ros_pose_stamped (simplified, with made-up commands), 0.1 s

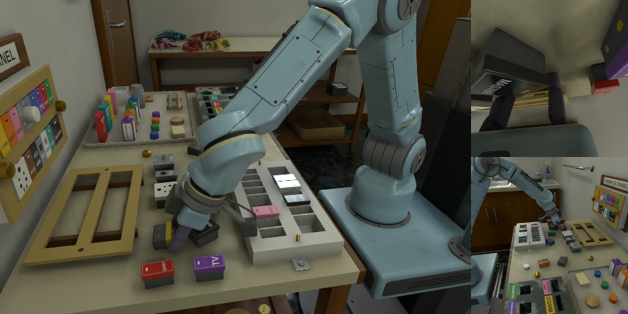R 591 206 18, 45 -3 -89, 5 100 0, 44. Camera 576 600 388, -17 -86 -48, -98 19 2
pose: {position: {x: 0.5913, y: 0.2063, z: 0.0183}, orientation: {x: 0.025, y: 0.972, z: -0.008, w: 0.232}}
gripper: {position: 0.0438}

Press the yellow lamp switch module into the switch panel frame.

pose: {position: {x: 0.5916, y: 0.2063, z: 0.0184}, orientation: {x: 0.024, y: 0.972, z: -0.008, w: 0.232}}
gripper: {position: 0.0368}
